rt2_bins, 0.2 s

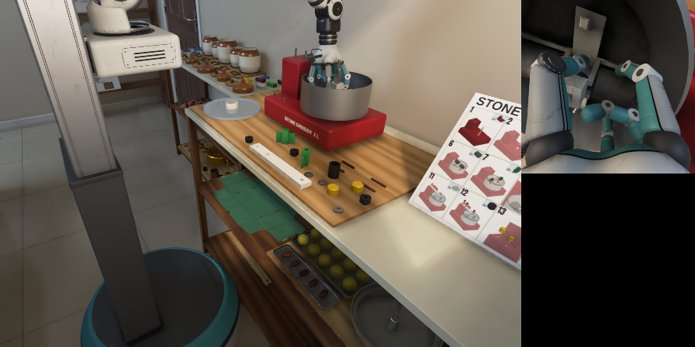R 676 -88 993, 0 -11 -99, 60 80 -9, 54, tips 0 -55 147, 32 -13 150, -12 -17 93, -19 23 148, -52 -17 147. Base. Camera -114 -933 1347, 45 72 -53, 85 -52 0

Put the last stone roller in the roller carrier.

0 128 128 128 128 128 128 159 128 128 128 136 124 130 128 128 128 122 134 130 128 128 128 128 128 128
